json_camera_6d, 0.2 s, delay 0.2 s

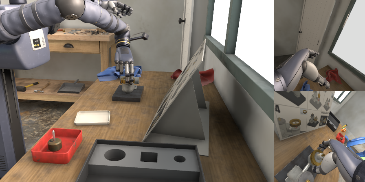R -38 -51 1073, -1 95 33, 15 32 -93, 60, tips 15 8 124, 24 84 125, 6 84 126, -10 43 56, -22 42 51. L -57 -404 1300, 82 56 -8, -41 50 -76, 96, tips 15 12 123, 21 -106 124, 4 -106 125, -13 -107 122, -28 -104 102. Base. Camera 396, 1 -94 -33
{"right": {"position": [-0.038, -0.051, 1.073], "rotation": [0.989, -0.035, 0.142, 0.145, 0.324, -0.935], "gripper": 0.060, "thumb": [0.015, 0.008, 0.124], "index": [0.024, 0.084, 0.125], "middle": [0.006, 0.084, 0.126], "ring": [-0.010, 0.043, 0.056], "little": [-0.022, 0.042, 0.051]}, "left": {"position": [-0.057, -0.404, 1.300], "rotation": [0.388, -0.657, -0.646, -0.414, 0.502, -0.760], "gripper": 0.096, "thumb": [0.015, 0.012, 0.123], "index": [0.021, -0.106, 0.124], "middle": [0.004, -0.106, 0.125], "ring": [-0.013, -0.107, 0.122], "little": [-0.028, -0.104, 0.102]}, "base": [0.000, 0.000, 0.000]}

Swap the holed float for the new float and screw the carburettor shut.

{"right": {"position": [-0.038, -0.051, 1.073], "rotation": [0.520, -0.273, 0.809, 0.854, 0.182, -0.487], "gripper": 0.065, "thumb": [0.015, 0.007, 0.124], "index": [0.024, 0.087, 0.125], "middle": [0.006, 0.087, 0.126], "ring": [-0.010, 0.040, 0.063], "little": [-0.022, 0.039, 0.057]}, "left": {"position": [-0.058, -0.404, 1.299], "rotation": [0.388, -0.657, -0.646, -0.413, 0.503, -0.759], "gripper": 0.096, "thumb": [0.015, 0.012, 0.123], "index": [0.021, -0.106, 0.124], "middle": [0.004, -0.106, 0.125], "ring": [-0.013, -0.107, 0.122], "little": [-0.028, -0.104, 0.102]}, "base": [0.000, 0.000, 0.000]}
